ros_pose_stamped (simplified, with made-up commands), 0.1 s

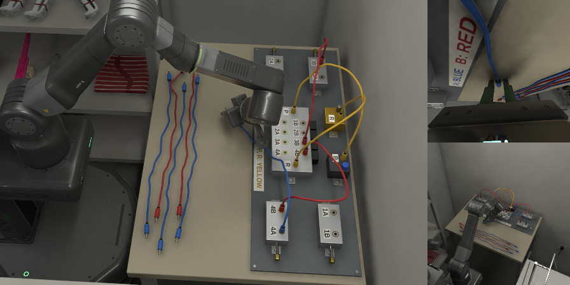R 590 84 816, -36 54 -76, -83 -56 0, 20. Base. Camera 584 -811 1948, -3 57 -82, 100 5 0
pose: {position: {x: 0.5898, y: 0.0839, z: 0.8156}, orientation: {x: -0.829, y: 0.442, z: 0.302, w: 0.162}}
gripper: {position: 0.0198}
base: {forward: 0.0000, left: 0.0000, turn_left: 0.000}

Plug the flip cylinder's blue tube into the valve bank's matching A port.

pose: {position: {x: 0.5894, y: 0.0841, z: 0.8149}, orientation: {x: -0.829, y: 0.442, z: 0.301, w: 0.160}}
base: {forward: 0.0000, left: -0.0001, turn_left: 0.000}
